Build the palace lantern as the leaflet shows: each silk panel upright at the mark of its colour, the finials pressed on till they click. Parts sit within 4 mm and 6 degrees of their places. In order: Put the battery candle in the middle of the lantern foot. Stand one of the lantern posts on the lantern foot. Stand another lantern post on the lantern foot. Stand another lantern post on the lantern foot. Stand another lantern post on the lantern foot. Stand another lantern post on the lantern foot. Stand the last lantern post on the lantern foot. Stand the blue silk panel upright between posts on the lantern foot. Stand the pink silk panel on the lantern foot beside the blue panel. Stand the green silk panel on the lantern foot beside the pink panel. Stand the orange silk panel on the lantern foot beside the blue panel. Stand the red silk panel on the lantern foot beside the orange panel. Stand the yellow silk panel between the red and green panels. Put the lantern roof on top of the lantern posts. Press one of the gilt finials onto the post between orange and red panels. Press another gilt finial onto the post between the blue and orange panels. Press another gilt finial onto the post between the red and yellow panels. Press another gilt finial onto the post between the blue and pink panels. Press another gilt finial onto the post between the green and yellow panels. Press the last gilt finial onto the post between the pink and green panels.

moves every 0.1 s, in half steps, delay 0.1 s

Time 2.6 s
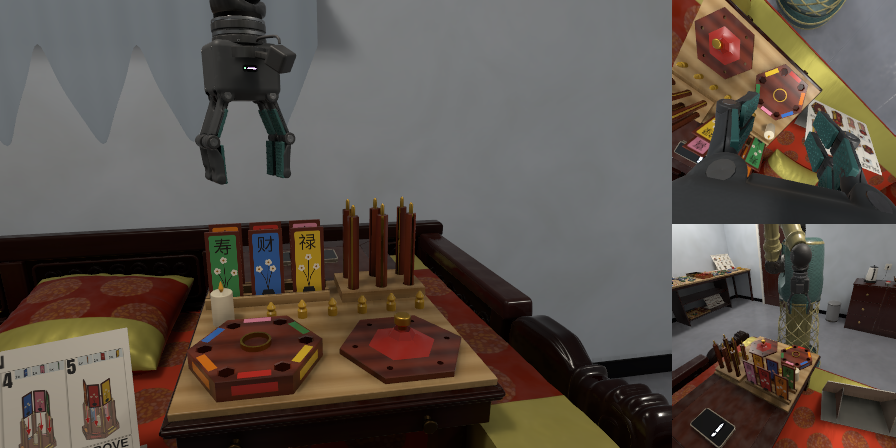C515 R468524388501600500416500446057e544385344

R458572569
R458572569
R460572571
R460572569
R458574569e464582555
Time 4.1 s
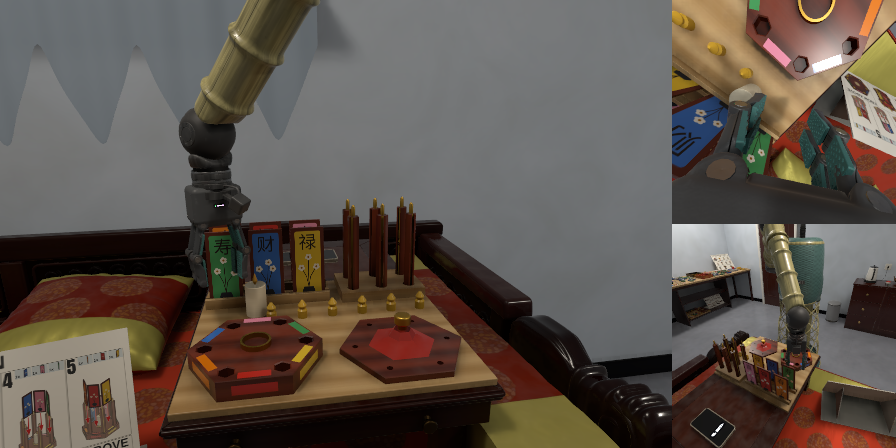C515 R448568421500600500416500446057e520429371

hold
hold
R508480504504508502500
R520466511510516504500
R541482519514524506500
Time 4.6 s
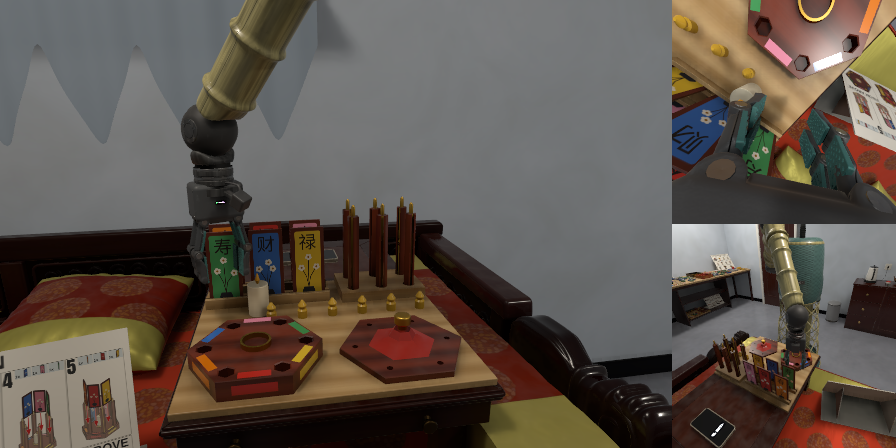C515 R450564423499600504413501451057e521425369

R557510526514528506500
R553522528512522504500
R537518521508514502500
R520506511506508502500
R506500500
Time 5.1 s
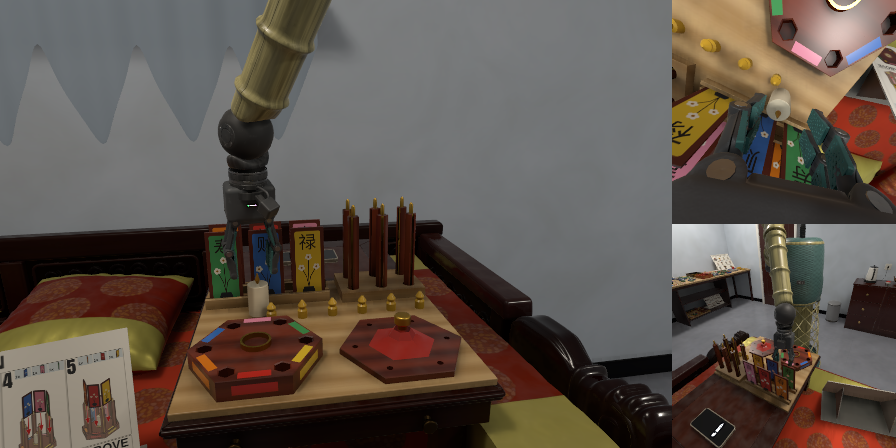C515 R461567429495599514405500468057e522421367

hold
hold
hold
hold
hold
R504514504
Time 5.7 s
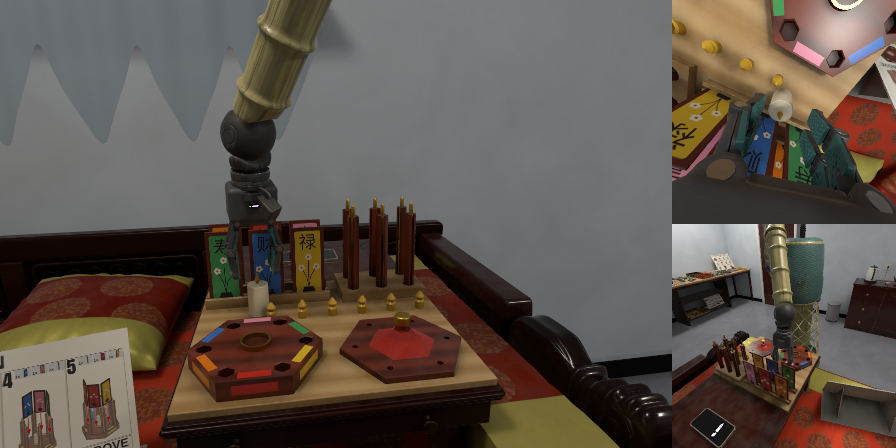C515 R461567429495599514405500468057e522421366

R506530508
R504544508
R500548508
R498540504
R498528502
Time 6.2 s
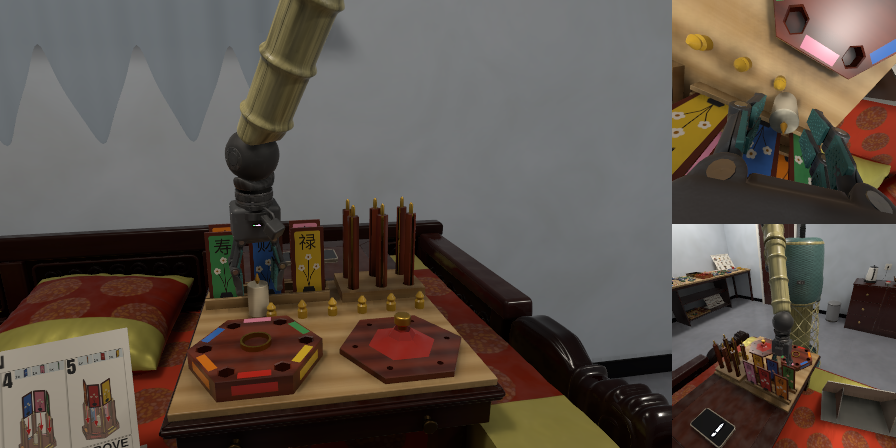C515 R462578431496599514405500468057e519429370

R500512502500500500500
hold
hold
R500500498500500500472
hold
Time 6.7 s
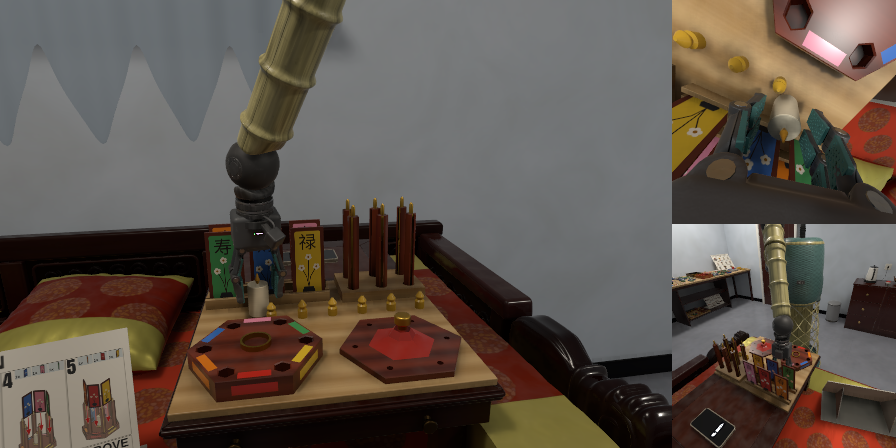C515 R462580431496599514405500468054e519430371

hold
hold
hold
hold
R500474500500500500490
R498446498
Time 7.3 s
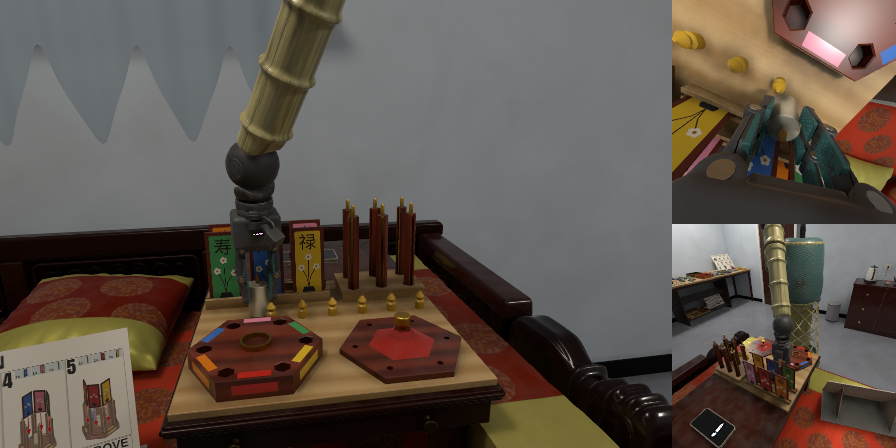C515 R462578431495599514405500468035e519428370

R496420486
R491410468e517434464
R484436438e501442452
R481470413e482456443
R489498400e474466439
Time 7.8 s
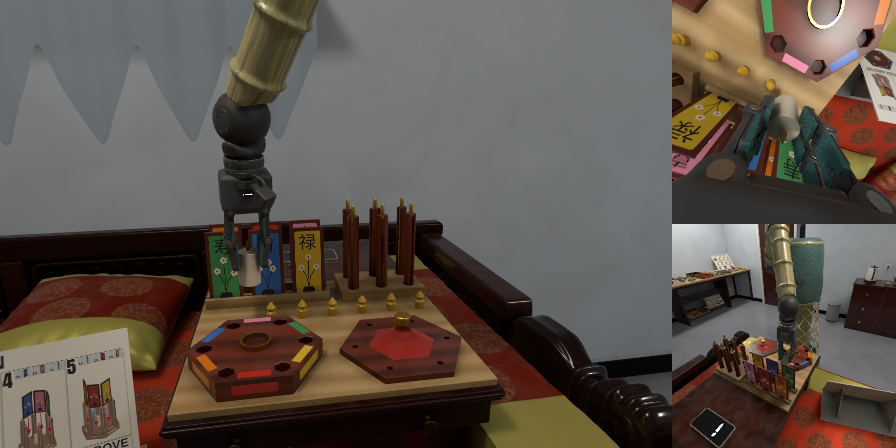C515 R459561418495599514405500468035e520413358

R505508396e476468441
R527512399e486468448
R541510409e495468456
R538510433e499476470
R525508457e499486480
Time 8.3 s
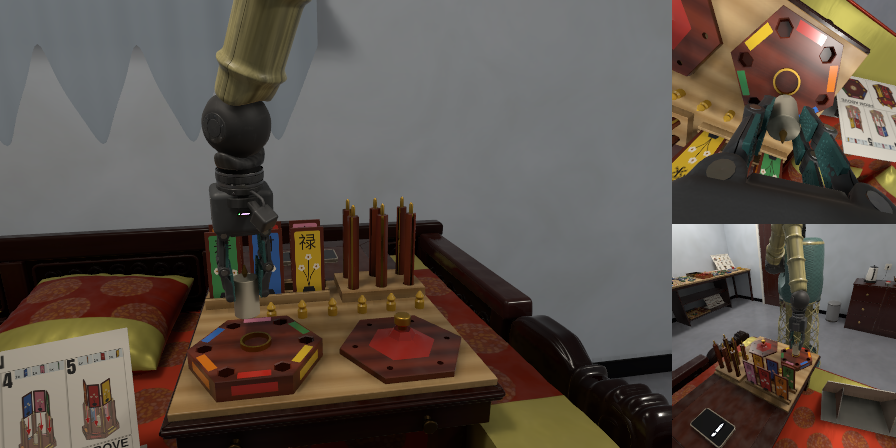C515 R467563393495599515405500468035e517405344

R511504478e500494492
Re502498500
R500498500
hold
hold
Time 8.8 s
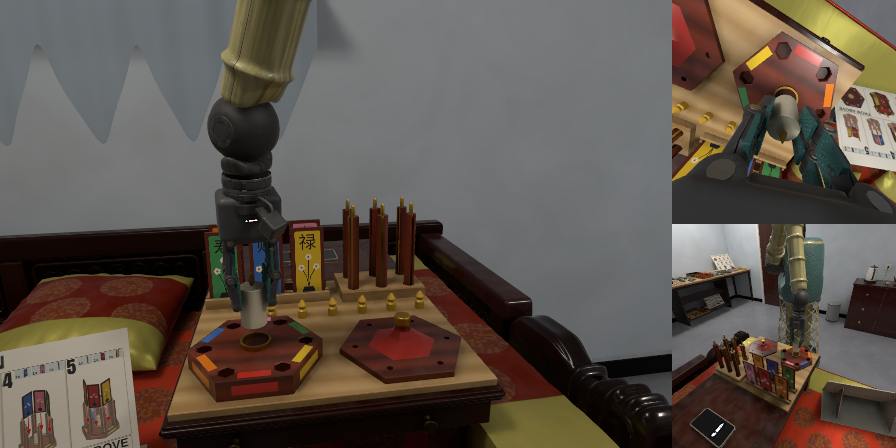C515 R468564391496599514405500468035e517404343

hold
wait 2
R500514500
R500528500
R500532500
R500526500
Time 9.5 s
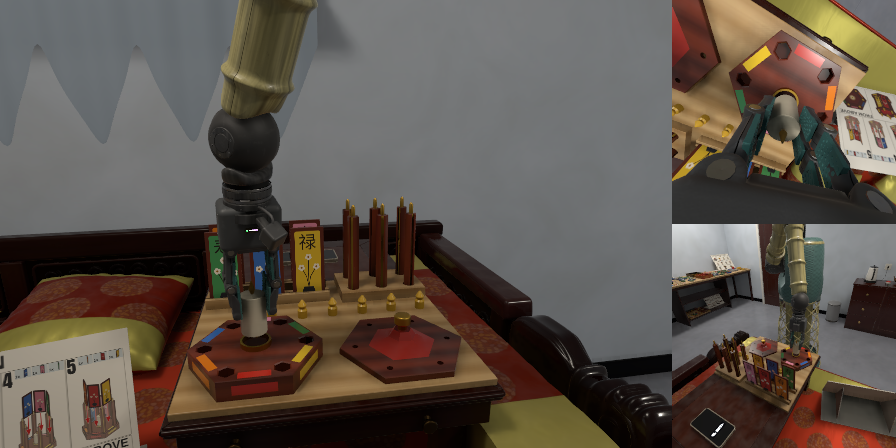C515 R468569391496599514405500468035e515407345

R502522498
R502518498
R500510500
hold
hold
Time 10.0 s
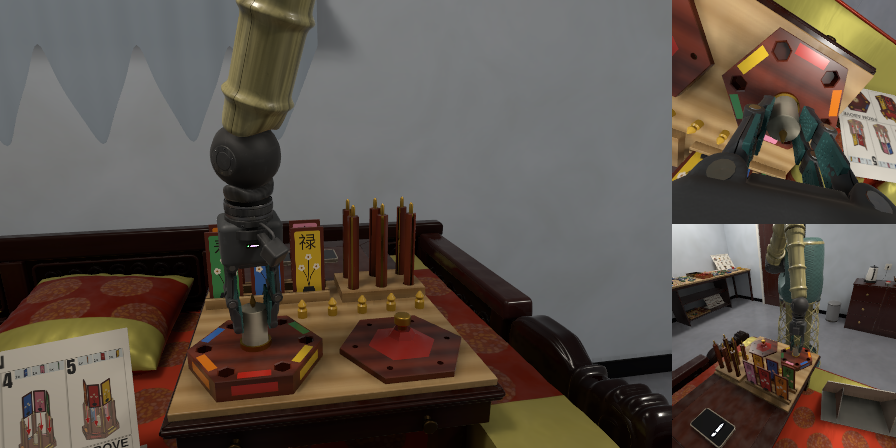C515 R468572391495599514405500468035e513410346

R500502500500500500521
hold
hold
hold
hold
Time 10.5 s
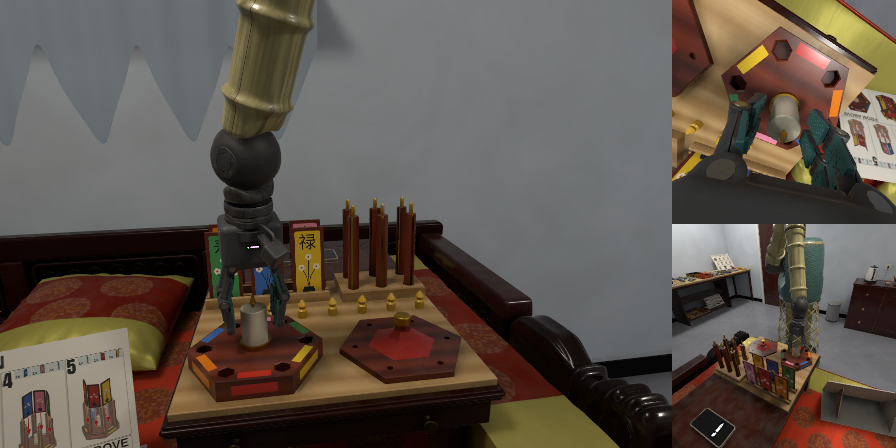C515 R468573391495599514405500468056e513410346

hold
R500478498
R502452500500500500482
R510430510
R517422527
R533432549496504498500
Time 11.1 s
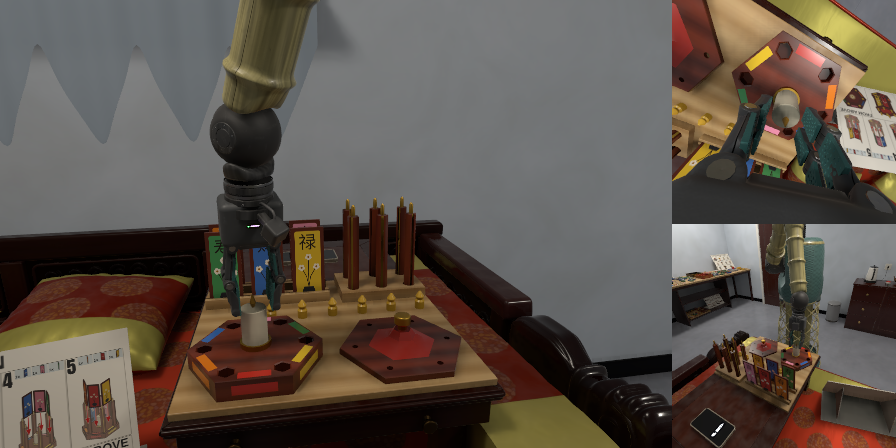C515 R470561392495599514405500468039e521400344

R548450567494508498500e571478546
R554462578494508498500
R556466580494506498500
R554468578494508498500
R556468578494508498500
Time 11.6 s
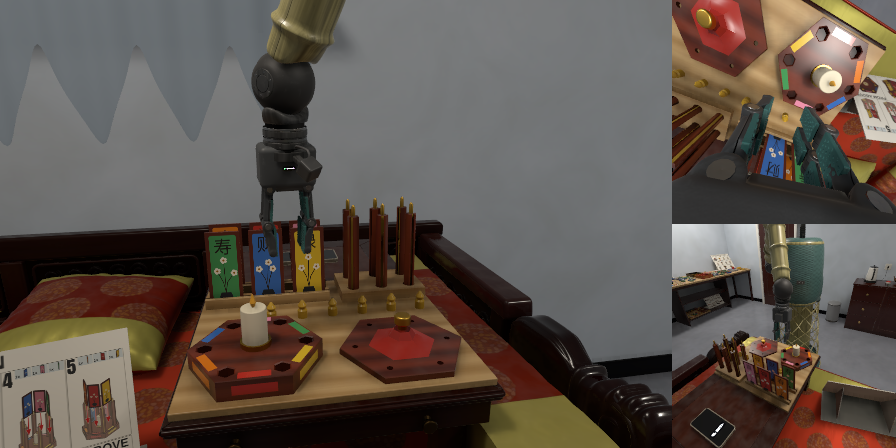C515 R483548412497600509403500474038e539397357

R556468578494508498500
R556468580494508498500
R554468580494508498500
R556470578496508498500
R554476576496506500500
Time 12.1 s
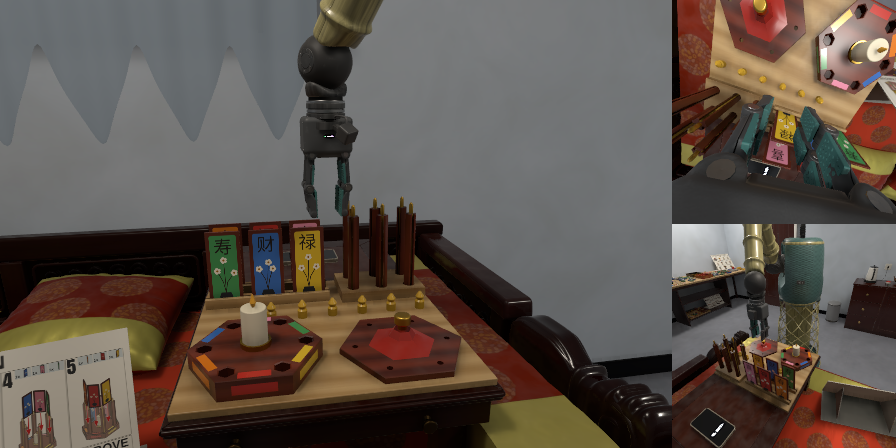C515 R497540434500600503402500482038e554398368

R550488571496506500500e545520541
R536506553498504498500e527524535
R519520529e507520522
R506514508e498510510
Re496502502
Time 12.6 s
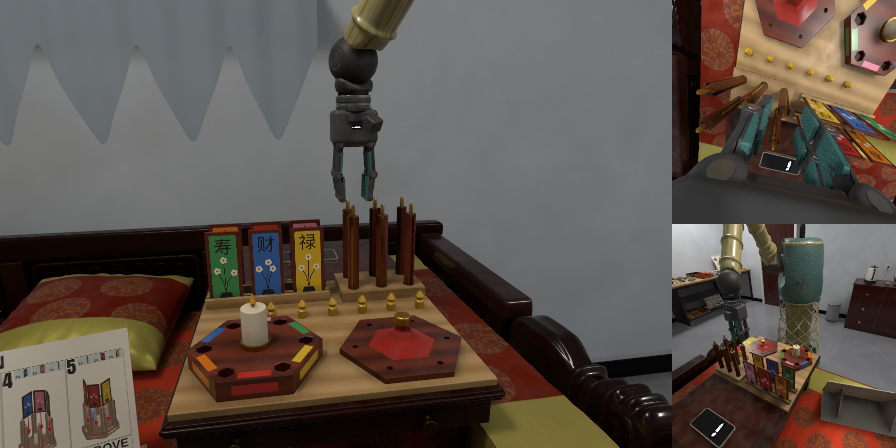C515 R507540448500600500401500485038e561403376

hold
hold
hold
hold
hold
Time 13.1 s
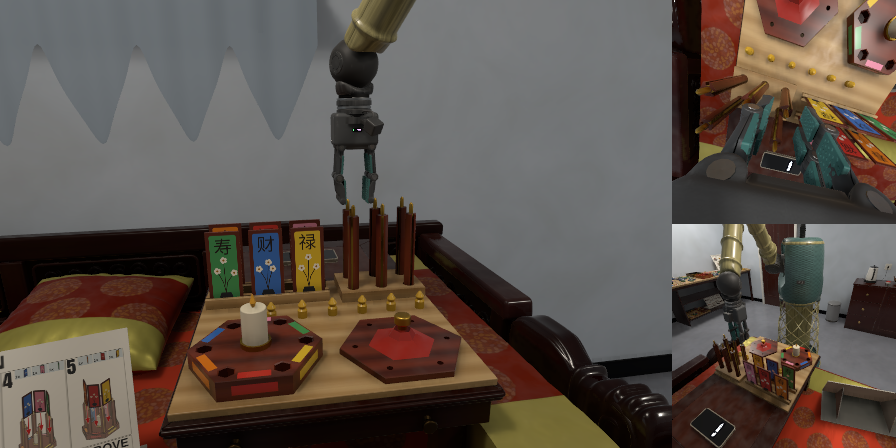C515 R507540448500600501401501485038e560403376

hold
R498520500
R496540498
R496556500498500500500
R498560500
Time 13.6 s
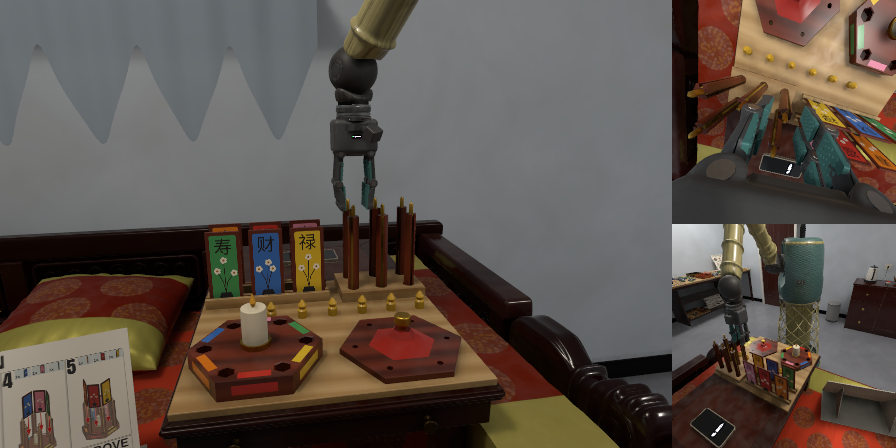C515 R507546448501600501401501485038e558407379

R502552498
R502536498
R500516498
hold
hold
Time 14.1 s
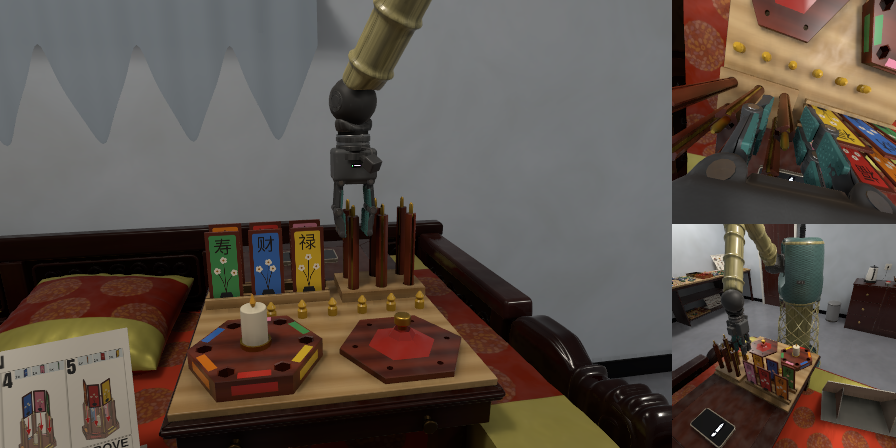C515 R507556448501600500401501485038e556412382

R500500500500500500472
hold
hold
hold
hold
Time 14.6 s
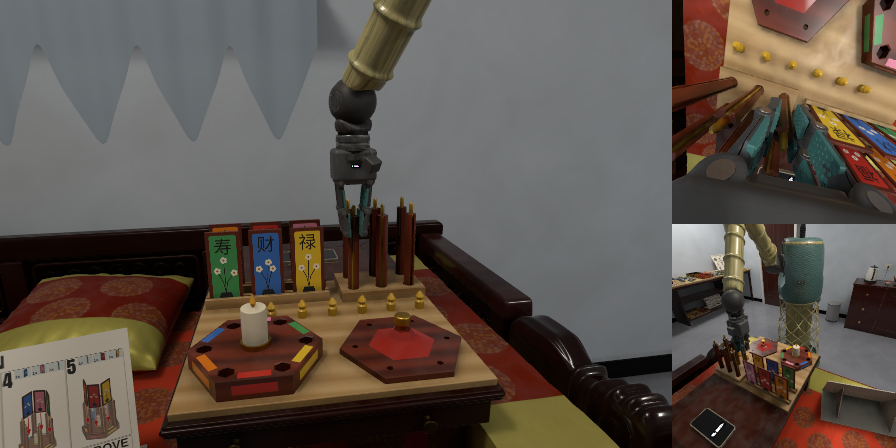C515 R507556448501600500401501485019e556412382

hold
R500476500
R498450498
R498424492
R494410484
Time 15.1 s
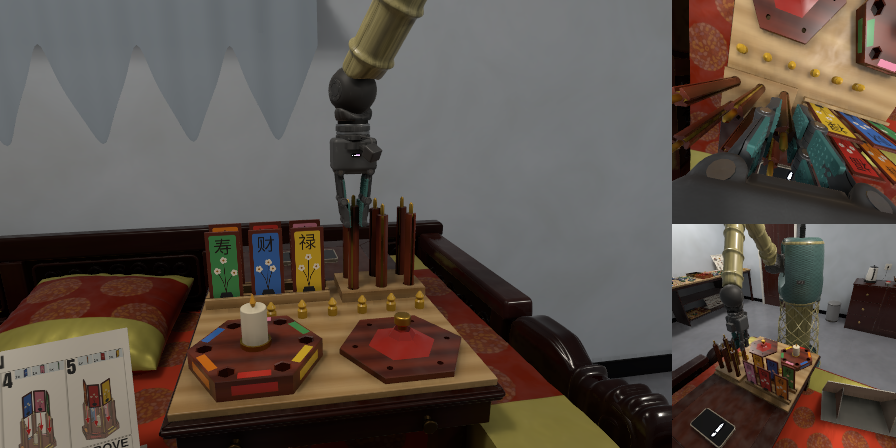C515 R507547447500600500401500485019e558406378

R487418462
R480436435500500500500
R472468415
R467492405e481466451
R467506405
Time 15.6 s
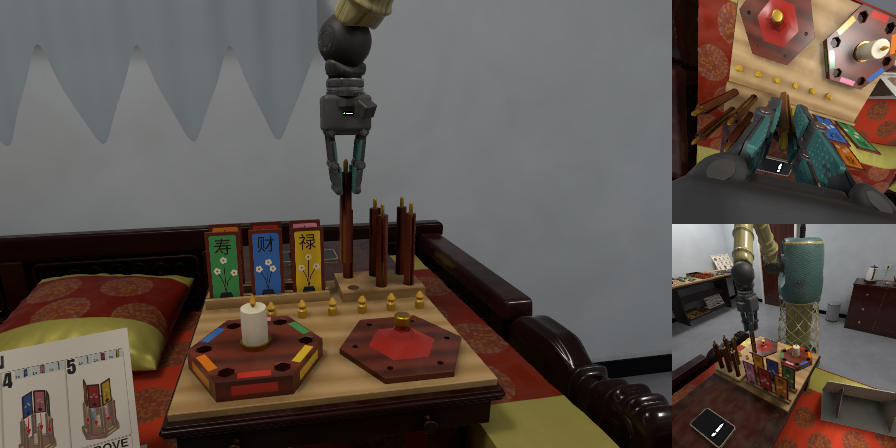C515 R501533429500600501401500485019e557392363

R467510405
R465512403
R465512405
R461510407
R459512409
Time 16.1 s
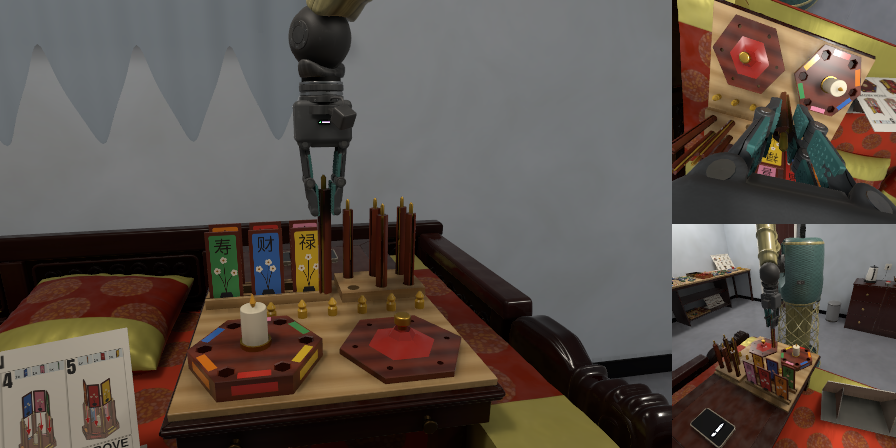C515 R492536403500600501401500485019e547387350

R453512409
R447510412
R438510422e457502465
R430512432
R419512448
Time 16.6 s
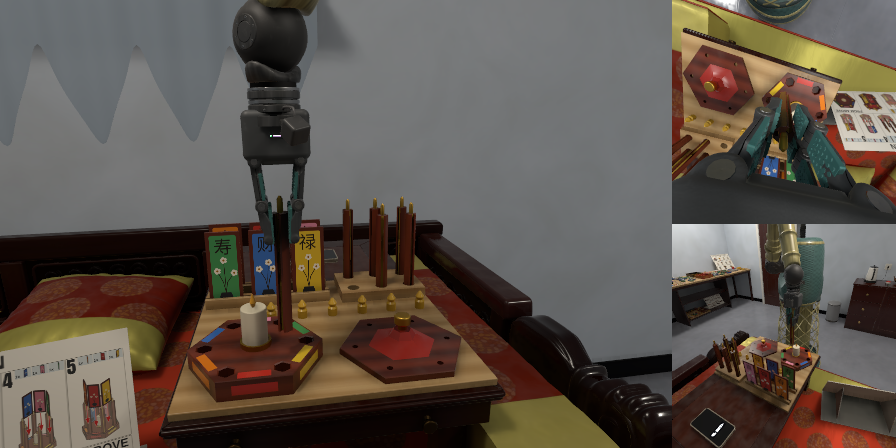C515 R477540380501600501401501485019e534386337

R417510462
R433506476
R456504485
R480502493
hold
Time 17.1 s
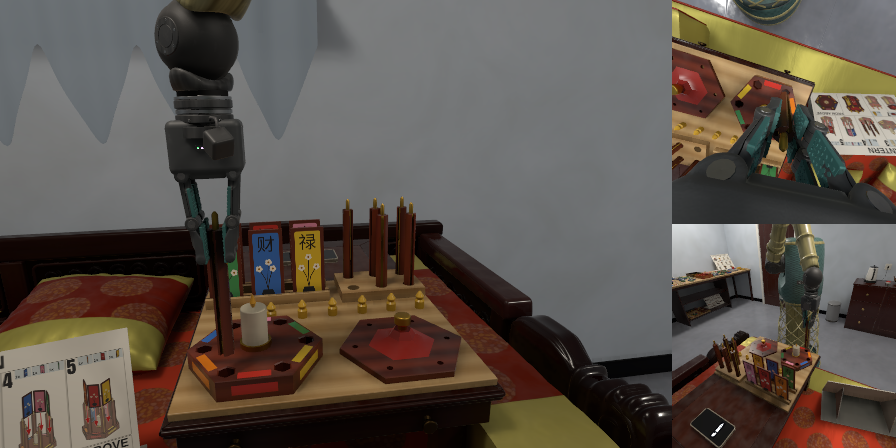C515 R461542373501600501401501485019e525391333

hold
hold
hold
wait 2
R500514500
R502530500
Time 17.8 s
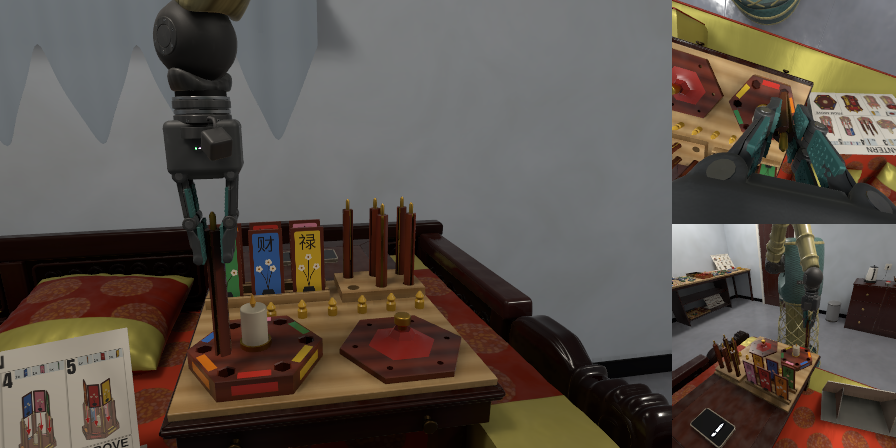C515 R461543373500600500401500485019e524391333

R502536500
R500532500
R500526500
R500520500
R500518500
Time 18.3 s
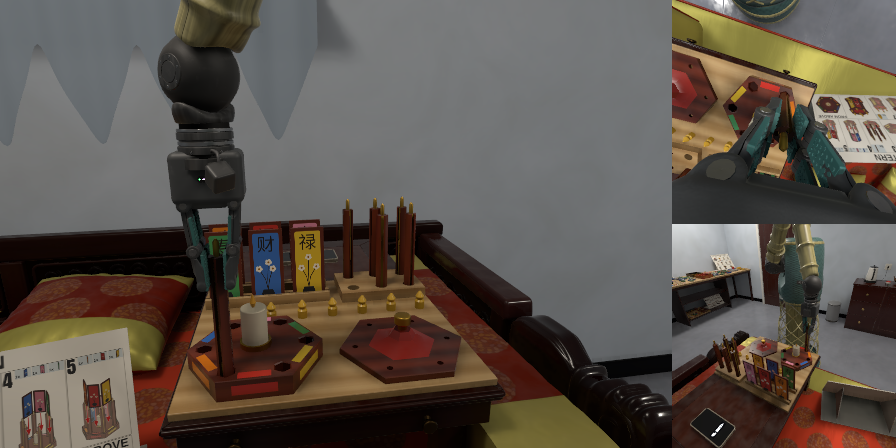C515 R462551373500600500401500485019e520396336

R500518500
R500510498
R500502498
hold
R500502500
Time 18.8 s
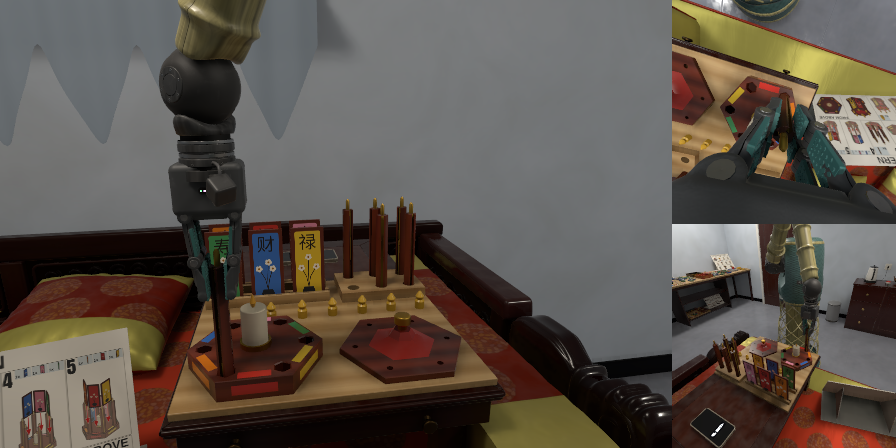C515 R462553373500600501401500485019e519397336

R500502500498500500519
hold
hold
hold
hold
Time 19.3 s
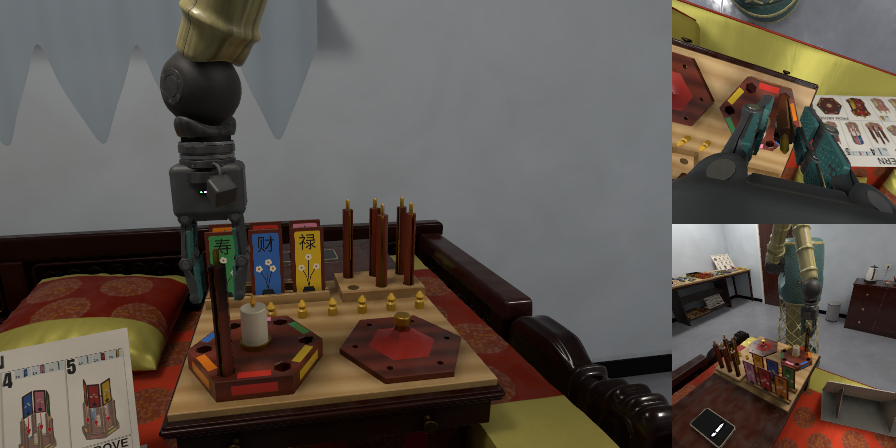C515 R462554373500600500401500485038e519398337

R500500500
hold
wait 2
R500474500
R500446502
R502422508
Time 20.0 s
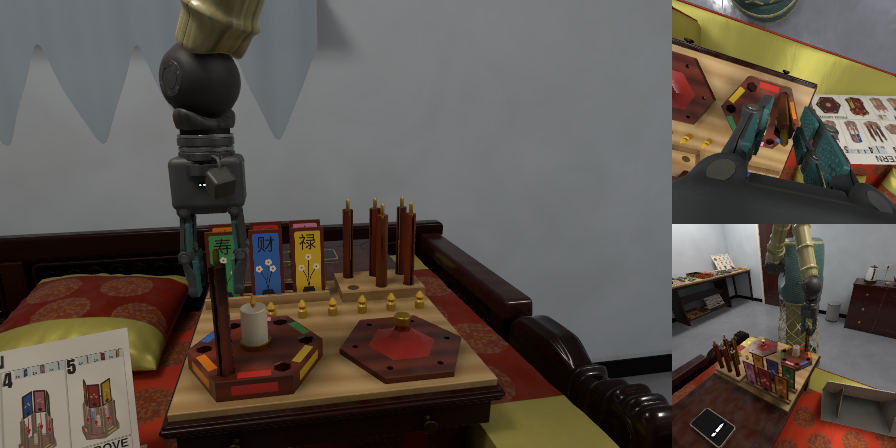C515 R462548374500600500401500485038e522394335

R505414522
R508438558
R513472592e531508551
R523494607e530518565
R535500607e530520563
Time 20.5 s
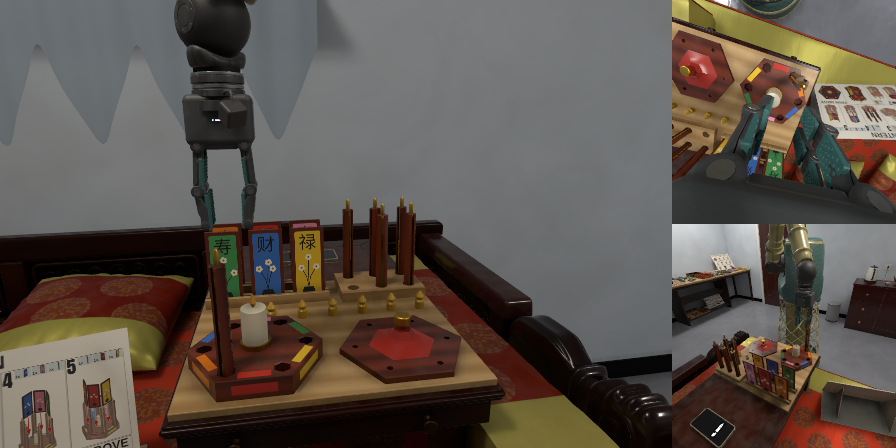C515 R465535392500600500401500485038e532391342

R543498599e532518557
R549498593e534516553
R553500596e537516551
R553500596e537516551
R555498594e539518549
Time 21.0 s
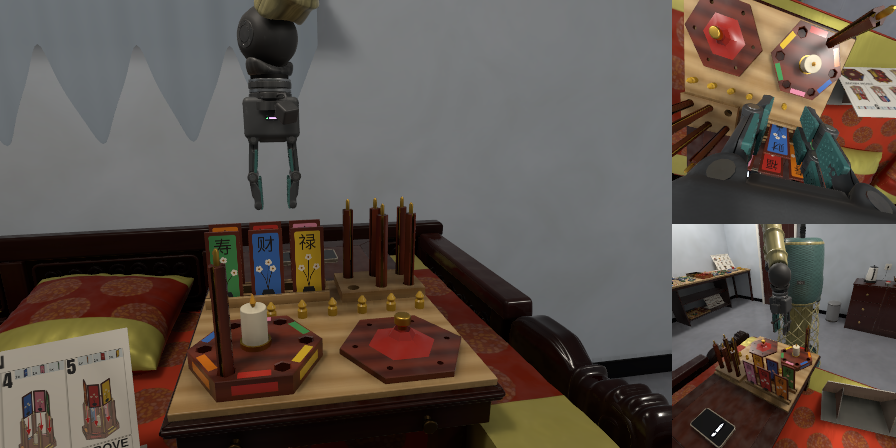C515 R477534419500600499401500485038e542396358

R555498590502502500500e539520547
R555498590e539520545
R557500592e539522547
R559500590e539526545
R559500590e537528543
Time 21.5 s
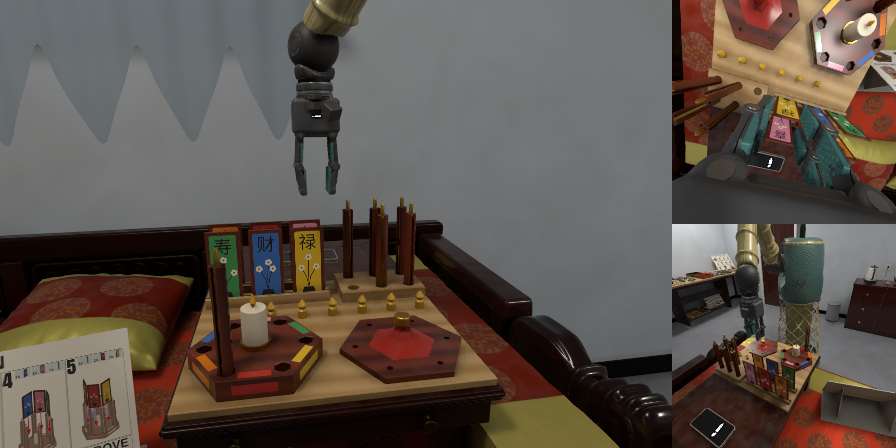C515 R493534445500600500401500486038e553402372

R560508586e535532545
R552516580e529536543
R536528555e517534535
R519530529e505526522
R506518510e498512508
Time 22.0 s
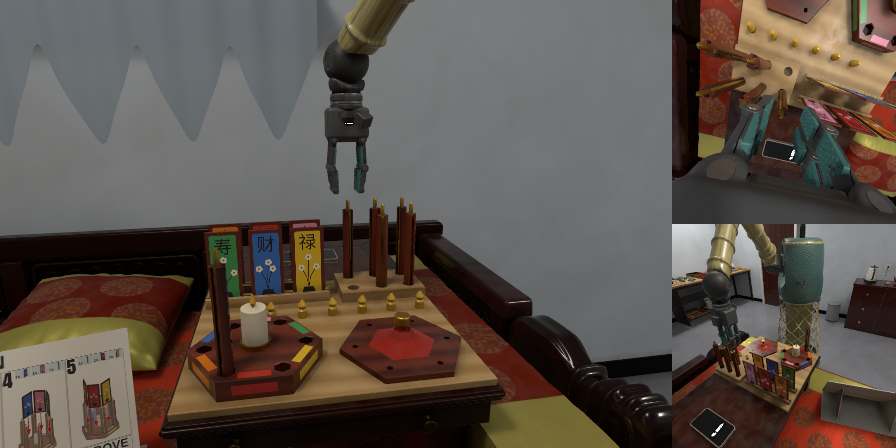C515 R505540463500600499401500486038e560412383

Re498502500
hold
R500500498
hold
hold
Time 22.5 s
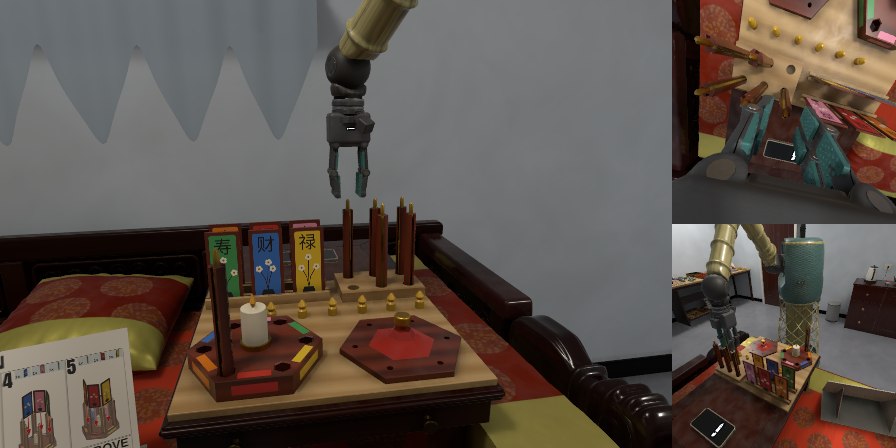C515 R505540463500600500401500486038e559412383

hold
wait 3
R498498500
hold
hold
hold
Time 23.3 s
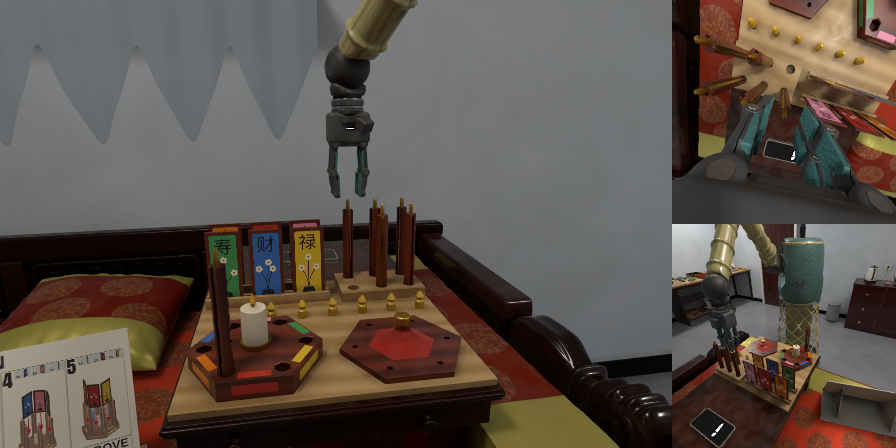C515 R504540463500600500401500486038e559412383

R498520498
R498540498
R498556500
R500558500
R500550498
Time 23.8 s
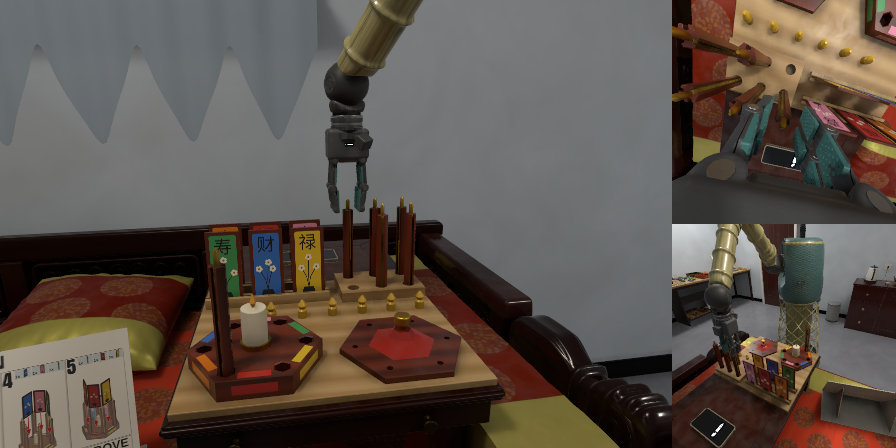C515 R504551463500600500401500486038e556418386

R500534500
R500518498
hold
hold
R500498500502498500472
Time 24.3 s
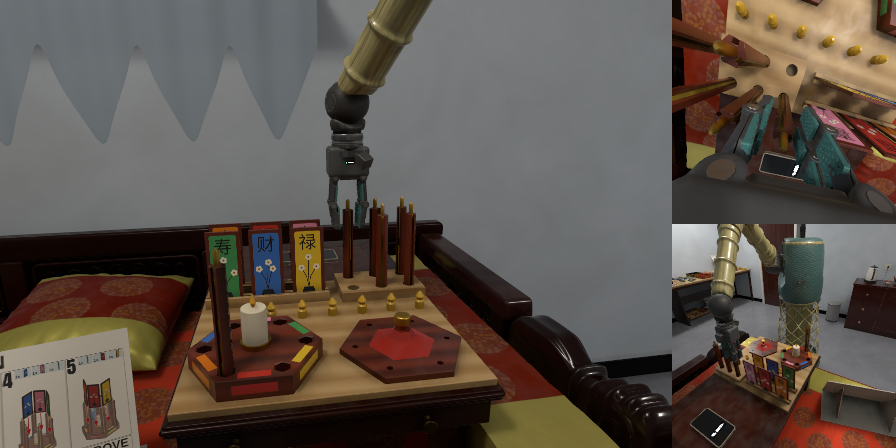C515 R504556463500600500401500486038e555421388

hold
R498500500500500500500
hold
hold
hold
R500476500
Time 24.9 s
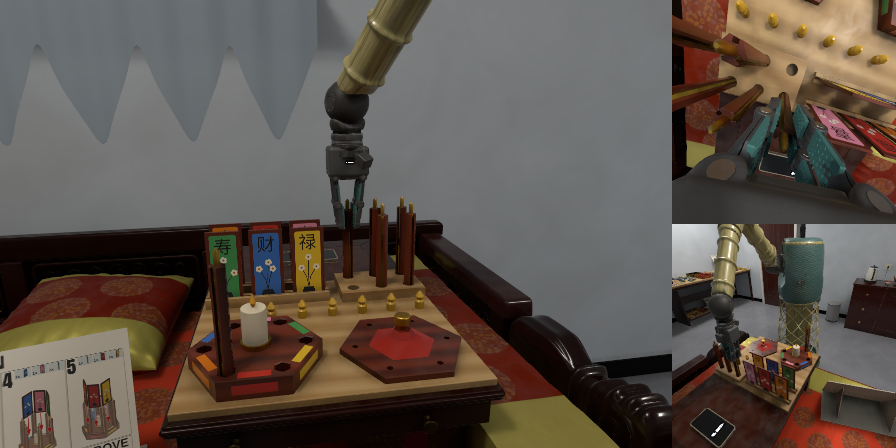C515 R504556463500600500401500485019e555421388

R500452498
R502426488
R503418474e521444467
R502432446e519438459
R502460420e509438452
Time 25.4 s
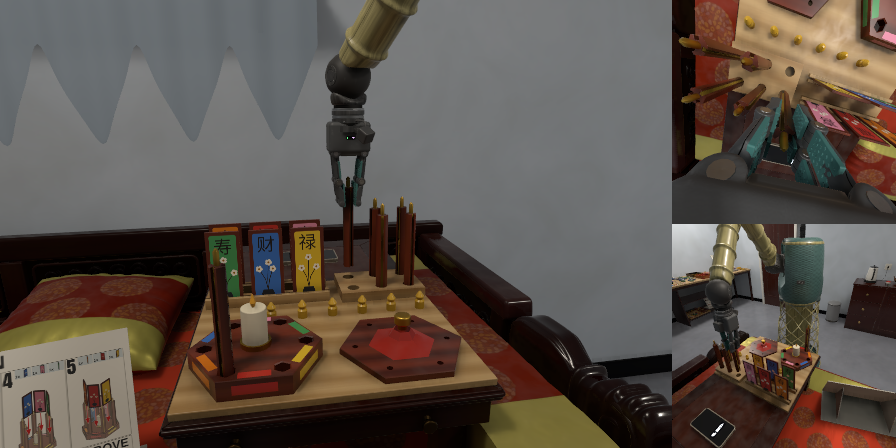C515 R505540459500600501401500485019e560407380

R495480406e497444450
R485492402e489454452
R477498401
R471498403
R469496405
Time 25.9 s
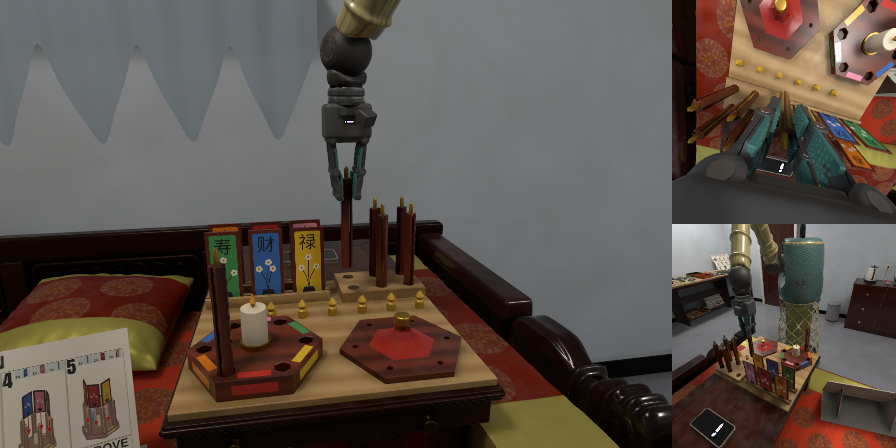C515 R502536433500600501401500485019e556394365

R465496405
R463498405
R463498407
R461498407
R461496409
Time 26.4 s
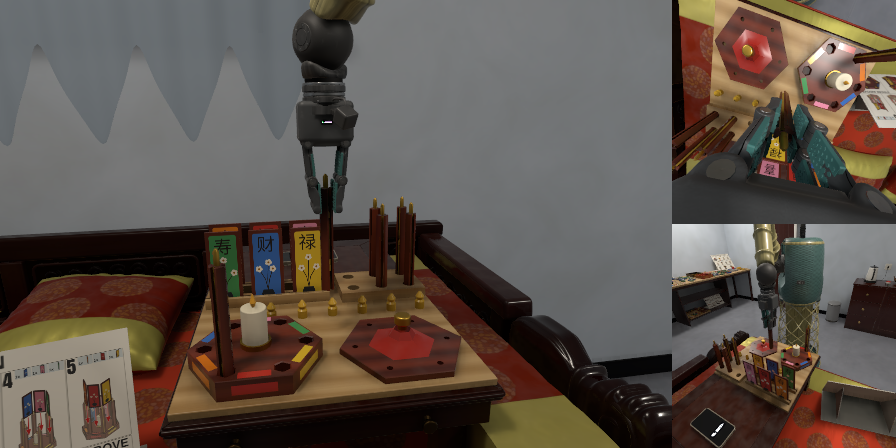C515 R493536407500600501401500485019e548387350

R459498407
R459500409e471486453
R461508411e469492459
R464516421e467498465
R476524447
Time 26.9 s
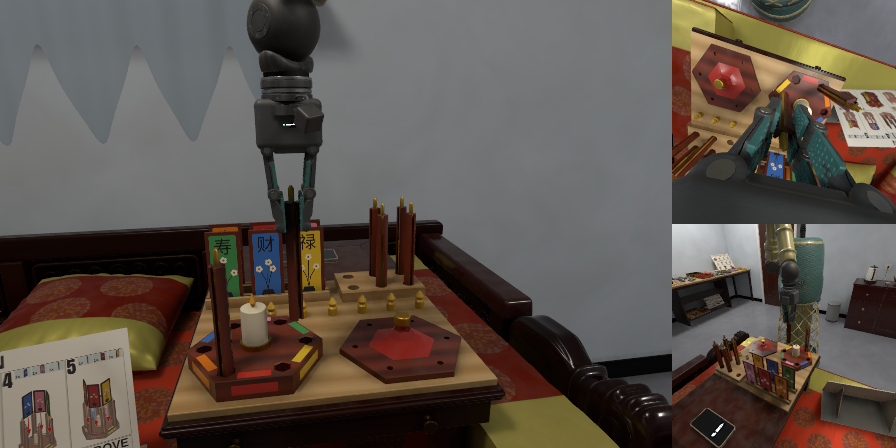C515 R482537382500600501401500485019e538384336

R487528472
R496518490
hold
R500498500
hold
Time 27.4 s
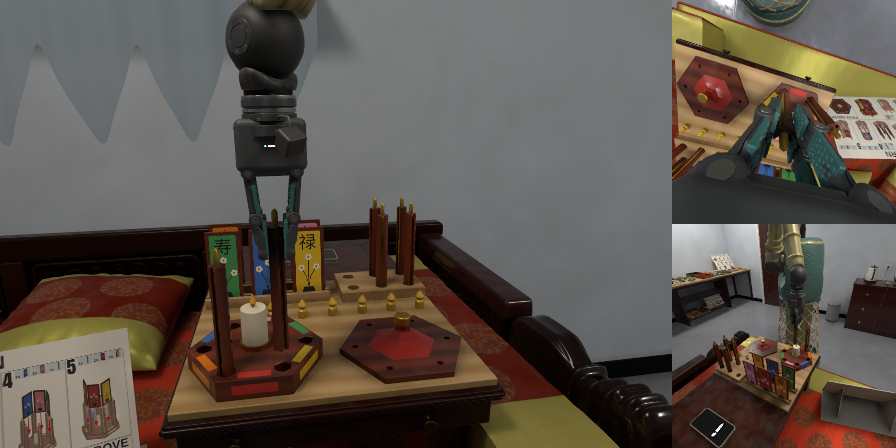C515 R480541376500600501401500485019e535385336

hold
hold
hold
hold
R500516502
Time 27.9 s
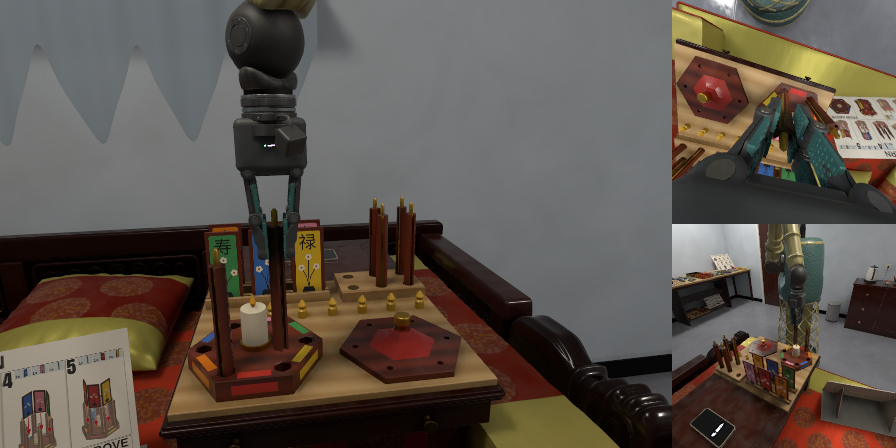C515 R480541376500600501401500485019e535385336

R500530502
R500536502
R500532500
R500526498
R500522498
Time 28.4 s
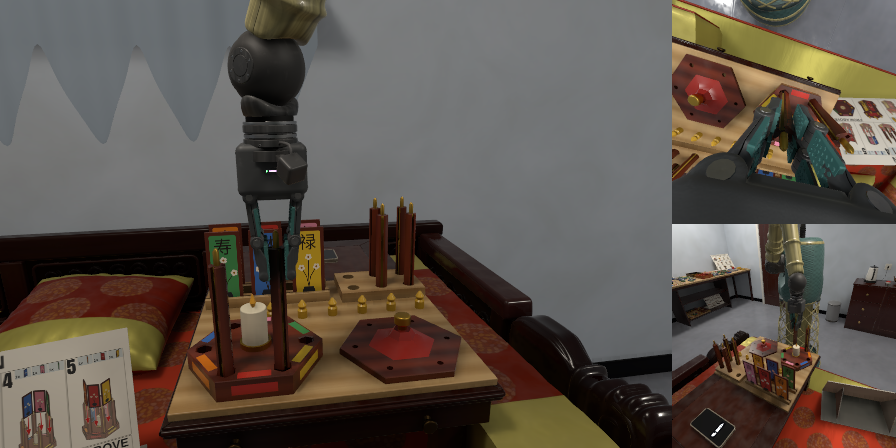C515 R480550376500600501401500485019e530390339

R500520500
R500516500
R500510500
hold
hold
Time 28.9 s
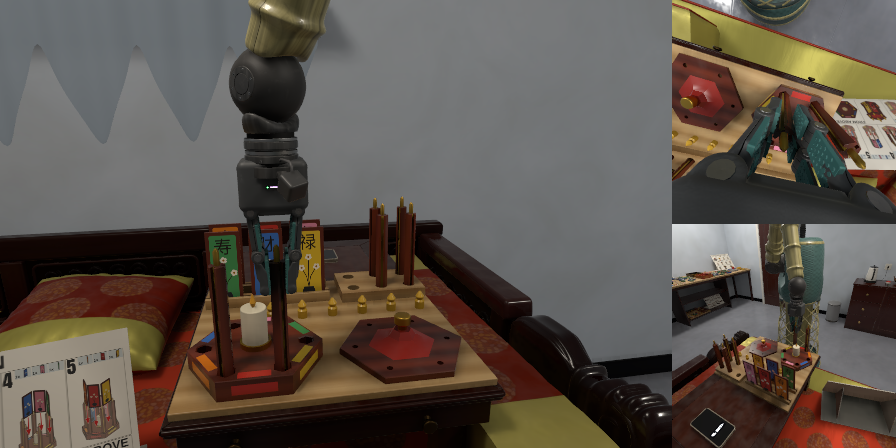C515 R480553376500600501401500485019e529392341

R500502500500500500519
hold
hold
hold
hold
